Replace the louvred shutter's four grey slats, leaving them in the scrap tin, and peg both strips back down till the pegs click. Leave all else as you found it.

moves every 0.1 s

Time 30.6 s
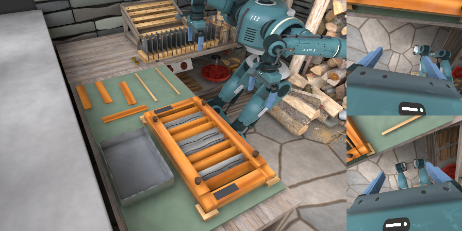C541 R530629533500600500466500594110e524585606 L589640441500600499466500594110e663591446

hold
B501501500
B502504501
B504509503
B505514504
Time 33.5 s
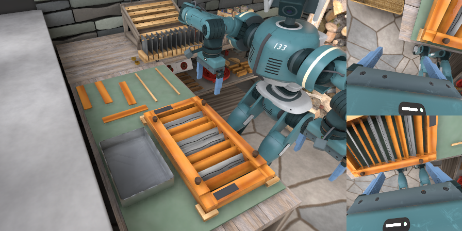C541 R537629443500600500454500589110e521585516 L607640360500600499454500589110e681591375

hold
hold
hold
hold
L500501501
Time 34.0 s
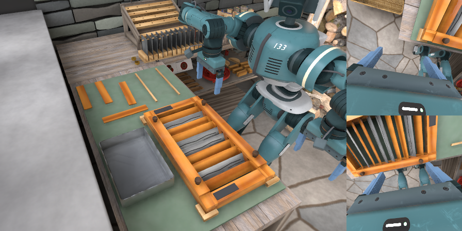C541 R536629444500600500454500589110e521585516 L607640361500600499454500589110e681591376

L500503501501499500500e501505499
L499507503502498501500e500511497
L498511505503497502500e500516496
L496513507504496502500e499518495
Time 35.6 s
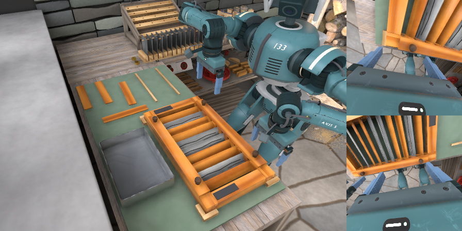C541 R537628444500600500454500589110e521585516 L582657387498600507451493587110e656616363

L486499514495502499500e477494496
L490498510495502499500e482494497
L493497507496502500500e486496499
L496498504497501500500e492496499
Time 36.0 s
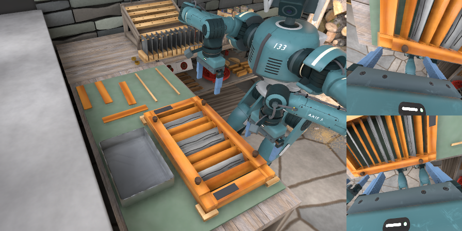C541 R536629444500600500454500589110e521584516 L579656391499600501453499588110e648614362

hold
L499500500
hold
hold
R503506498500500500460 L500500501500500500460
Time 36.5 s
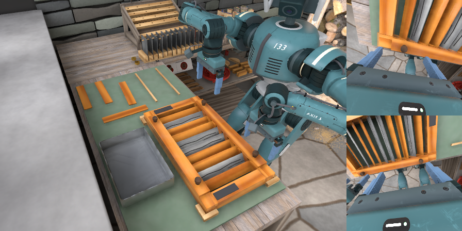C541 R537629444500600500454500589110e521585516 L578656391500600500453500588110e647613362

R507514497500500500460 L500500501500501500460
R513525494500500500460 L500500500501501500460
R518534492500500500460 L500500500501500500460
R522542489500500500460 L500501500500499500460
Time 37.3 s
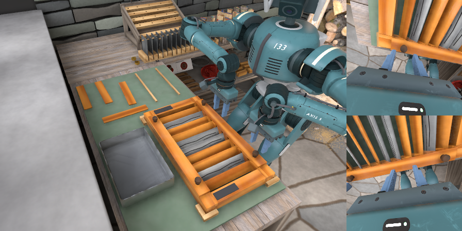C541 R552658437500600500454500589040e522597505 L578656391500600501454499589043e647613362

R510519495
R505509497500500500500
hold
R500500500
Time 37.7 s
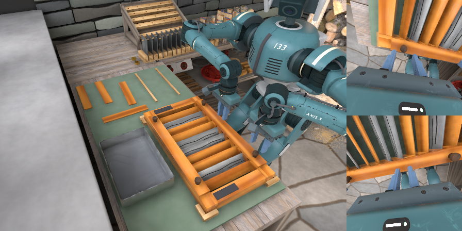C541 R554661436500600500454500589020e523599503 L578656391500600500454499589043e647613362

hold
hold
hold
R500508500 L500505499
R501516499 L500512499
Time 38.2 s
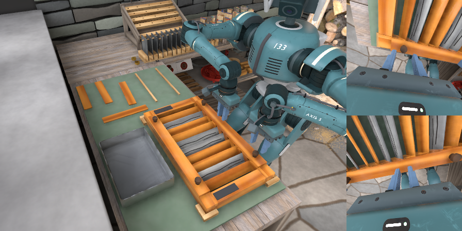C541 R554664436500600500454500589020e522600503 L578658391500600500454499589043e647614362

R502522499 L500518499499500499500
R502522499 L499520499
R501519500 L500519499
R500515500 L500515499
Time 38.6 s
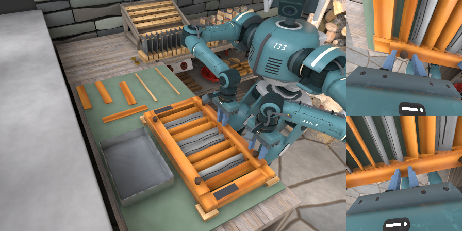C541 R554670435500600500454500589020e522604502 L578665391500600499454501589043e647616362

R499513500 L500509499500499500500
hold
hold
L499500499500500500460
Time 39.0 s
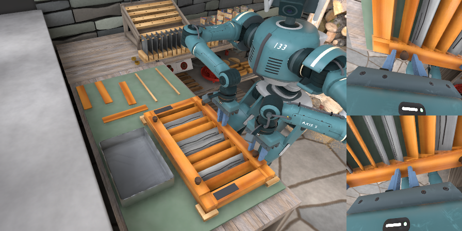C541 R554670435500600500454500589020e522604502 L578667390500600499453501588043e647617362

L499500499500500500460
L499500499500500500461
hold
hold
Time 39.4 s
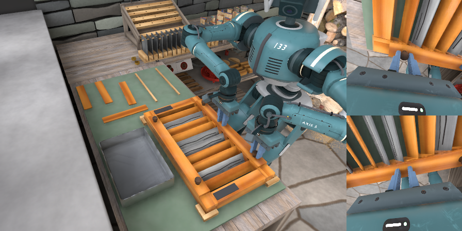C541 R554670435500600500454500589020e522604502 L578667390500600499453501588021e647617362

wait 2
L499497499
L499493499
L499489499
L499487499
L499490499
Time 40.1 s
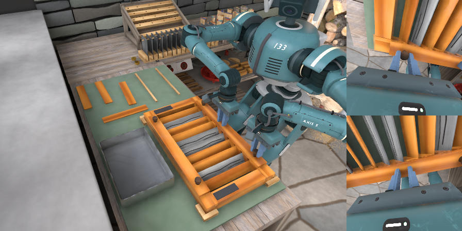C541 R554670435500600500454500589020e522604502 L578664390500600499453501588021e647616362

L499493499
hold
hold
L499503499
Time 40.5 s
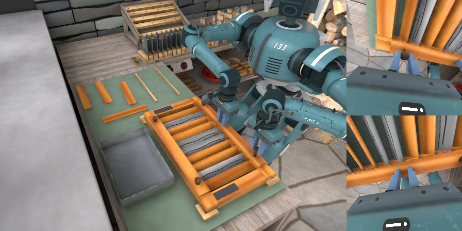C541 R554670435500600500454500589020e522604502 L578662390500600499453501588021e647615362

L499507499500500500522
hold
hold
hold
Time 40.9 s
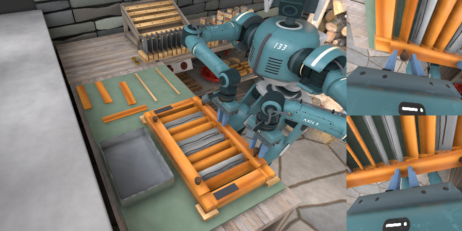C541 R554670435500600500454500589020e522604502 L578663390500600499453501588040e647616362

hold
hold
R500512500 L499499499
R499506500 L499492499
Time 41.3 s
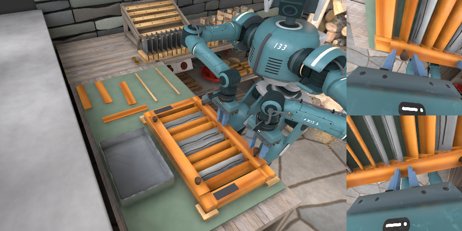C541 R554670435500600500454500589020e522604502 L578663390500600499453501588043e647616362

R499498500 L499484501500502500518
R499484500 L496478507500508500500
R499470502500500500522 L492475514500517500500
R496468508 L488482522500527499500e474492499
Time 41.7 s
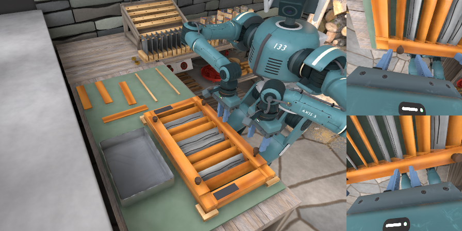C541 R554662436500600500454500589030e522601503 L576653394500600499469501595061e643614362

R493474514 L485491528501534499500
R489482521 L483500532501537500500
R484487529e488490531 L483504533501538500500
R479493538e485493541 L484507532500538500500
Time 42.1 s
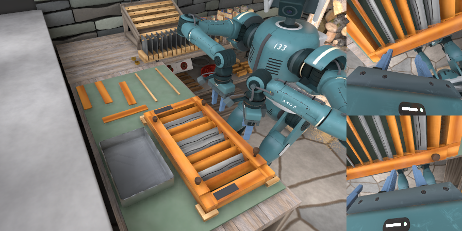C541 R549655446500600500454500589042e519596512 L569653407500600499522501598061e629613363

R476498544e485498547 L484507531500538500500
R477504544e487503548 L484509532501538500500
R480508538e491505542 L483510532501537500500
R485509528 L485513529501535500500
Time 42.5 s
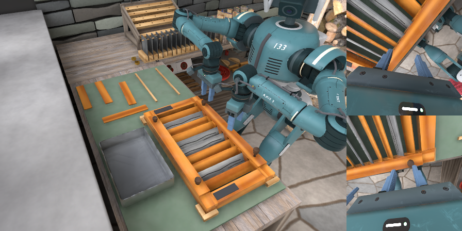C541 R540657463500600500454500589042e514596531 L562657421501600499569500572061e615615367

R490508518 L487514525500531501500
R496505508 L490513519500523501500
L493509513500516500500
L497505506501508500500
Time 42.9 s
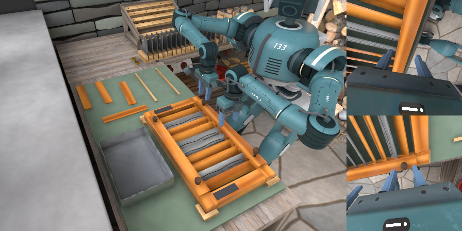C541 R538658466500600500454500589042e513598536 L558662428501600499588500547061e606618371

L499502502
hold
hold
R499506500 L500505500
R500512500 L500510499499500500500
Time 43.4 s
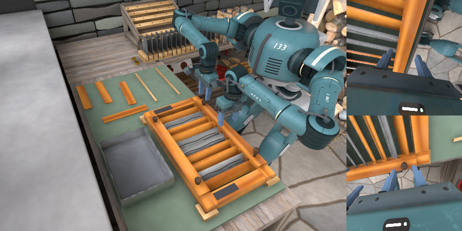C541 R538659466500600500454500589042e513598536 L558662428500600500588500547061e606619371

R500518500 L500514499
R501520500499500500500 L499515500499500501500
R501519500 L499515500
R501515501 L500513500
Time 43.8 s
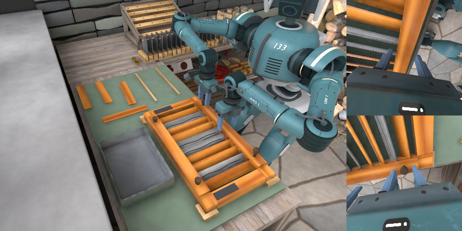C541 R538667466500600500454500589042e512602536 L558668428499600498588501547061e606621372

R500508500
hold
L500500500
R500500500500500500460 L500500500500500500460
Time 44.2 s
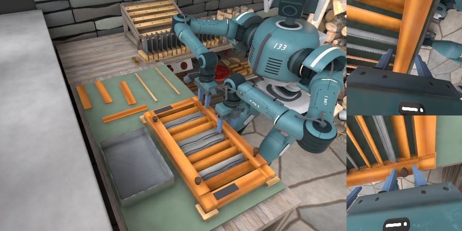C541 R538669466500600500454500589042e512603536 L558670428499600498588501547061e606622372

R500500500500500500460 L500500500500500500460
R500500500500500500460 L500500500500500500460
R500500500500500500467 L500500500500500500460
L500500500500500500460
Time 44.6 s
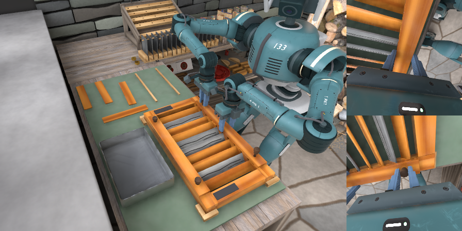C541 R538669466500600500454501589020e512603536 L558670428499600498588501547041e606622372

L500500500500500500490
L500501500500500500490
L500506500500500500490
L500510500
R500496500 L500511500
R500493500
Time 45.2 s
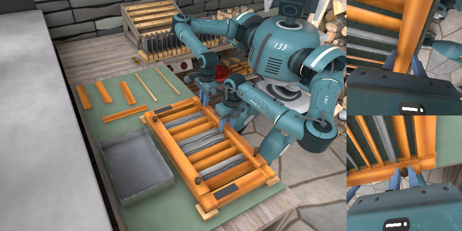C541 R538669466500600499454500589020e512603536 L558670428499600498588502547041e607622372

R500489500
R500487500
hold
R500492500
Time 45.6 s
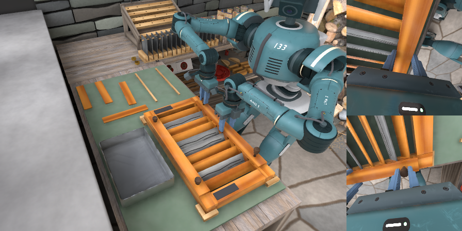C541 R538665466500600499454501589020e512602536 L558670428499600498588502547041e607622372

hold
hold
R499503499500500500522
hold
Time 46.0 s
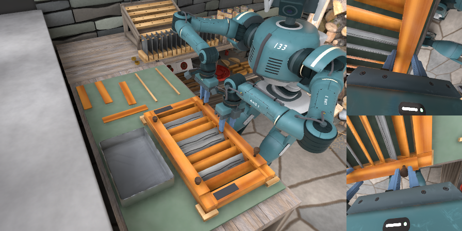C541 R539664466500600499454501589024e512601536 L558670428499600498588502547041e607622372

R499502500
R499501500
R499499500
R499492499
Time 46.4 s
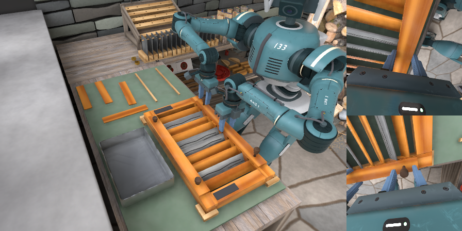C541 R539664467500600499454500589042e512602536 L558670428499600498588502547041e607623372

R499482499 L500510500
R499469500 L500503500
R499461500e504478503 L500494500
R500464500e504479503 L500482500
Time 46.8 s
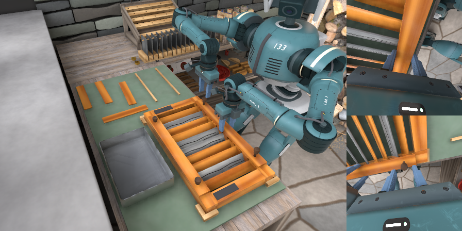C541 R538653466500600499454501589042e513596537 L558670428499600498588501547041e606622371

R501474500 L500472500
R500487500 L500469497500498500500
L500471492500494500500
R500500500 L500481478500485500500e513487493
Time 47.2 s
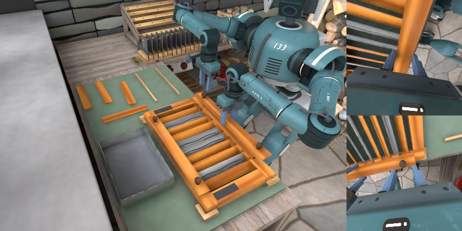C541 R538646466500600499454500589042e514592538 L558658426499600498586502550041e606617371

L500492464500476500500e526492487
L501498455500470500500
L501499452500468500500
L501500451500467500500
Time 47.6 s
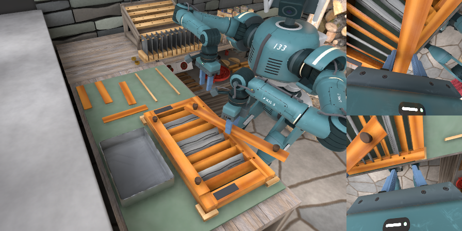C541 R538646466500600499454500589042e514592537 L558655409499600499560501580041e618615366

L501500451500467500500
L501500450499467500500
L501500451499468500500
L500500451500468500500
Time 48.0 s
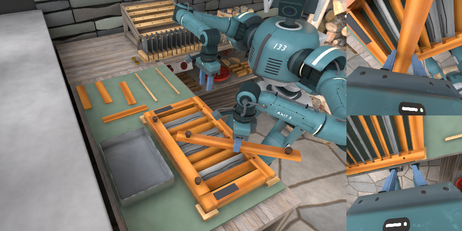C541 R538646466500600499454500589042e514592537 L559655388500600499516501599041e628615363

L500500451500468501500
L501500451499467501500e512495498
L501502453499468500500
L501510462500474500500
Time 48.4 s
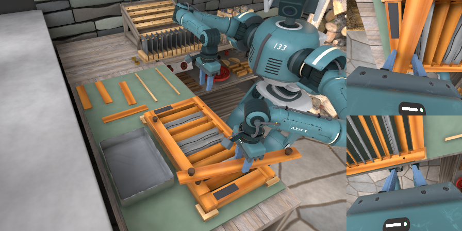C541 R538646466500600499454500589042e514592537 L559655368500600499469501595041e633614363

L501520473500482500500
L500526486499491500500
L500528496499497500500
L500522500
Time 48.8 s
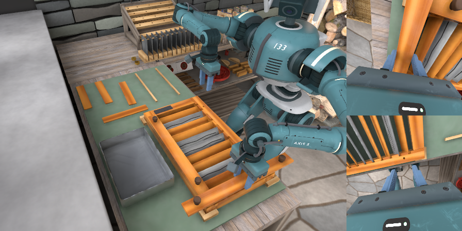C541 R538646466500600499454500589042e514592537 L559665361500600499453501588041e634617363

L500515500
L500508500
hold
L500500501
hold
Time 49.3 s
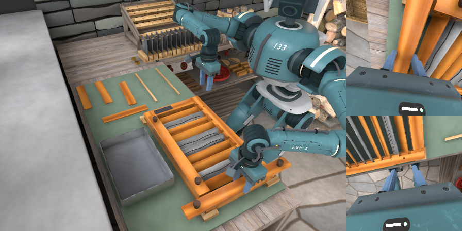C541 R538646466500600499454500589042e514592537 L559669361500600498453501588041e634618363

hold
hold
L500500500501500500510
L500500500501500500506
L500500500500500500500
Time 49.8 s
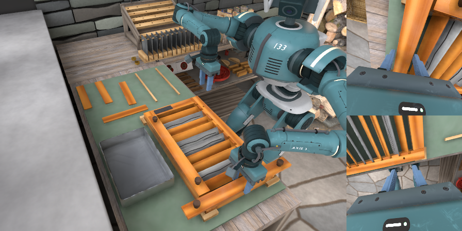C541 R538646466500600499454500589042e514592537 L559669361500600499453500588047e634618363

hold
R498501496499499500478 L500496500
R494503488498497502500 L500489500
R487506476496494505500 L499480500
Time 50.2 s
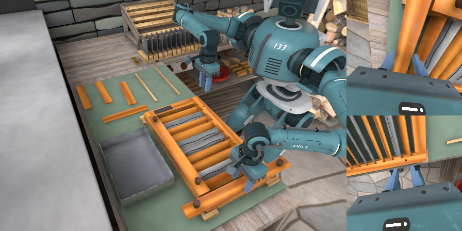C541 R536647463498600498451501587026e514592536 L559667361500600499453501588047e634618363

R480510462493490507500 L498470500
R474512451490487509500 L488470500500500500495
R470513445489486511500 L472479501
R469513442488485511500e504509472 L457491502
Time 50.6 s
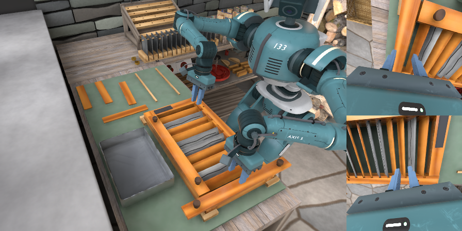C541 R525652443487598483436505576020e514596526 L551656361500600499453501588042e628615363

R469514441488485511500 L447498502e448493514
R469513440488485512500 L446500502
R469513440488485512500 L449500501
R470511442488485512500 L459501501
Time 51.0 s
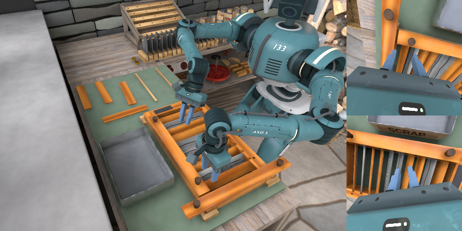C541 R513657418478590464420504560020e517602514 L530656362500600499453501588042e606613371

R472511446489486511500 L471501501
R477509455490488509500 L483501500
R484507467493492506500
R491503481495495504500
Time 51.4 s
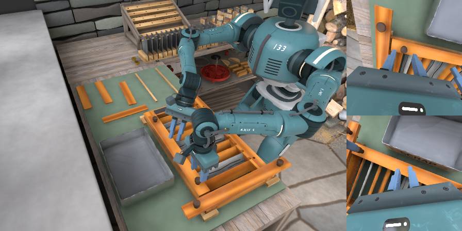C541 R504661401475583450412501547020e521609504 L524656362500600499453501588042e597612377

R497501492
L500500500
R499500500
hold
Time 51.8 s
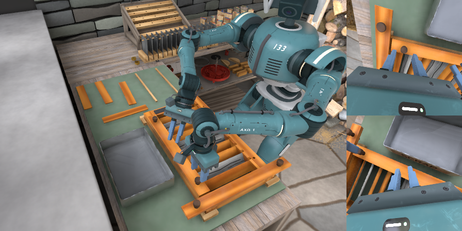C541 R503661400474582449411500546020e521610503 L524656362500600499453501588042e597612376

hold
R501507500 L500505500
R501515500 L500511500
R501520500501500500500 L500517500
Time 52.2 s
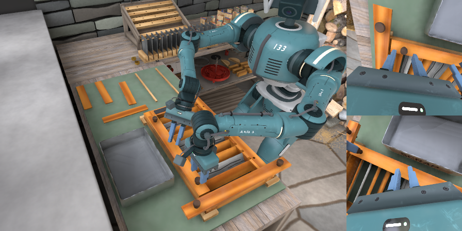C541 R504665400474582449411501546020e521611503 L524659362500600499453501588042e597613376

R501520500 L500520500
R501518500 L501519500
R501514500 L501514500
R500512500 L500508500
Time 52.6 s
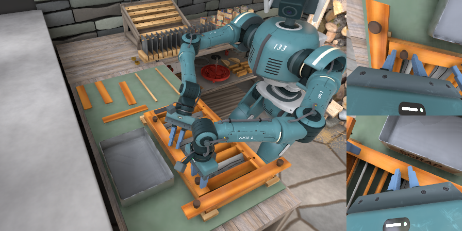C541 R504669400473581448411500546020e522614502 L524666362500600499453501588042e598617376

L499504499
hold
L499501499500500500460
L499501499500500500460
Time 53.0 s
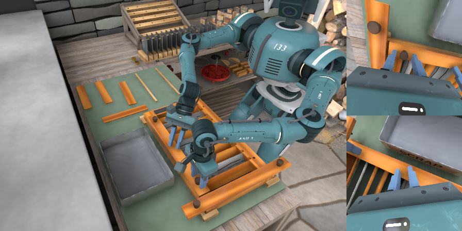C541 R504669400473581448411500546020e522614503 L524666362499600499453501588036e598617376

L499501499501500499460
hold
L499501499500500500500
hold
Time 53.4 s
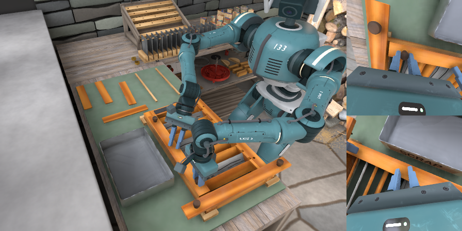C541 R504669400473581448411500546020e522614503 L524666362500600499453501588021e598617376

L499500499
L499497499
L499493500
L498489500
L498486500
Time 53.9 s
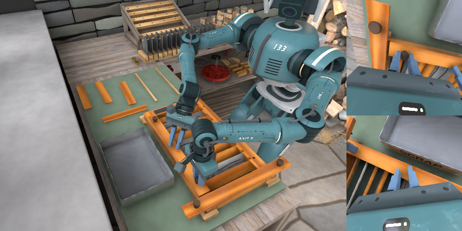C541 R504669400473581448411500546020e522614503 L524665362500600499453501588021e598617376

L499487500
hold
hold
L499503499
hold
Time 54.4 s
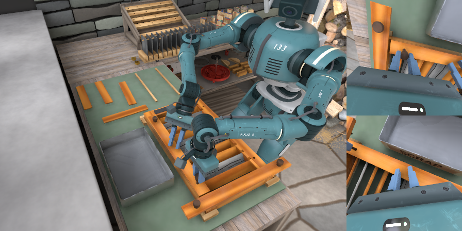C541 R504669400473581448411500546020e522614503 L524661362500600499453501588021e598615376

hold
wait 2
L499504499
L498505499
hold
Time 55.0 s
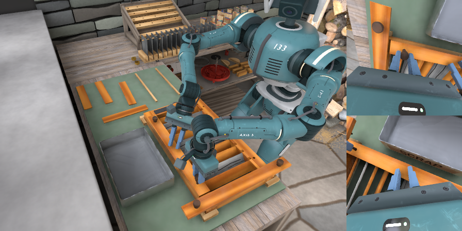C541 R504669400473581448411500546020e522614503 L524662362500600499453501588021e597615376

hold
L499504499500500500522
hold
hold
